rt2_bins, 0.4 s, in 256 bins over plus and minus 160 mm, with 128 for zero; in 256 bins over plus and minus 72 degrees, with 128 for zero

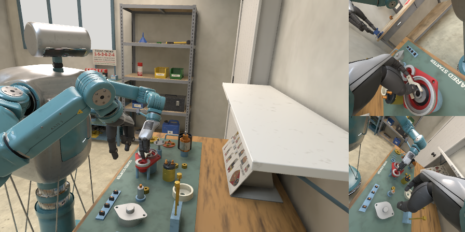R 463 -269 1037, -1 0 -100, 27 96 0, 23, tips 15 20 125, 15 73 125, 6 43 74. L 462 -12 901, 0 0 -100, 3 100 0, 18, tips 15 -24 124, 15 -71 125, 6 -44 70. Base. Camera 689 -817 1327, -13 95 -30, 99 15 4

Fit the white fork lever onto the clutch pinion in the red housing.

0 128 128 128 128 128 128 194 128 128 128 128 128 128 128 128 128 128 128 134 128 128 128 247 128 128 128 128 128 128 128 128 128 128 128 128
